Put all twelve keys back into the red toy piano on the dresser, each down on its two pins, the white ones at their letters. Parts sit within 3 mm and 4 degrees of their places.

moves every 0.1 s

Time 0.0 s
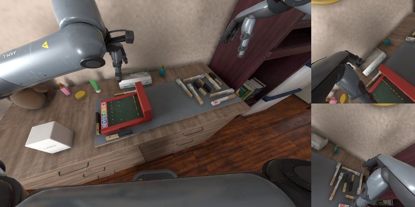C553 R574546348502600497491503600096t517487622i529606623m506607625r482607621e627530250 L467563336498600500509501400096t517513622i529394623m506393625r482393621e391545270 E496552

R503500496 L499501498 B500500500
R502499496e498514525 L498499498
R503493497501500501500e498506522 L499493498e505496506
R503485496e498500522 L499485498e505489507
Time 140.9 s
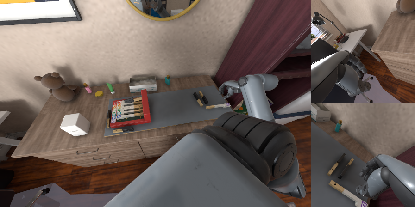C553 R609628359500600500483500599023t517527624i525567625m506567625r487540567e593600248 L348619227499600501590501456023t517473624i525433625m506433625r486432621e410569132 E462552

R509537499
R508536499
R506531499
R503521499
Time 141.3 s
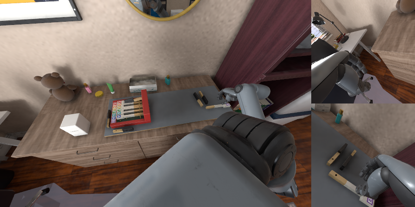C553 R614643359500600500483500599023t517527624i525567625m506567625r487540567e590603248 L348619227499600501590501456023t517473624i525433625m506433625r486432621e410569132 E462552

R500512499
R499506499
hold
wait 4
R497502498
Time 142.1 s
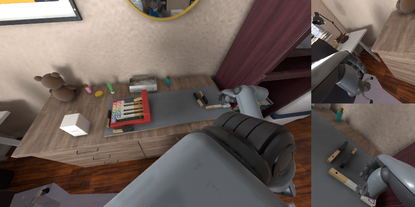C553 R614646359500600500483500599023t517527624i525567625m506567625r487540567e589604248 L348619227499600501590501456023t517473624i525433625m506433625r486432621e410569132 E462552

hold
hold
hold
R498503499
R498506499
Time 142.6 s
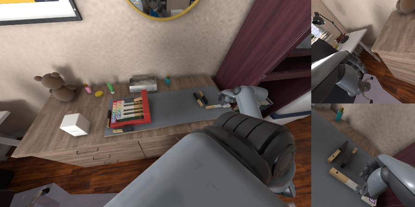C553 R614647359500600500483500599023t517527624i525567625m506567625r487540567e589604248 L348619227499600501590501456023t517473624i525433625m506433625r486432621e410569132 E462552

R498511498499501500500
R499515498
R498517498
R498516499t500502500i500498500m500498500
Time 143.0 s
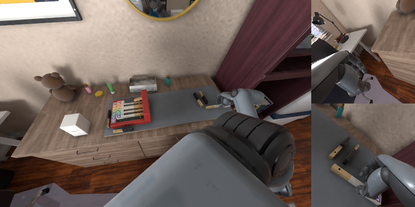C553 R614652358500600499484501599023t517527624i525567625m506567625r487540567e588605248 L348619227499600501590501456023t517473624i525433625m506433625r486432621e410569132 E462552

R498512499t500506499m500497499
R498507499t500501500m500498500
R498504499
hold
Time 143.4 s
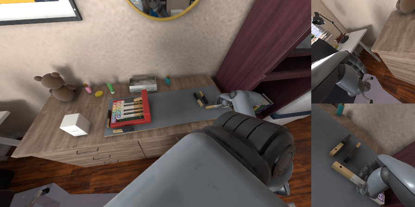C553 R615656358500600499484501599019t517530624i525565625m506564625r487540567e587606248 L348619227499600501590501456023t517473624i525433625m506433625r486432621e410569132 E462552

hold
Rt500503500i500497500m500497500
Rt500505500i500495500m500495500
Rt500505500m500495500
Rt500505500i500495500m500494500
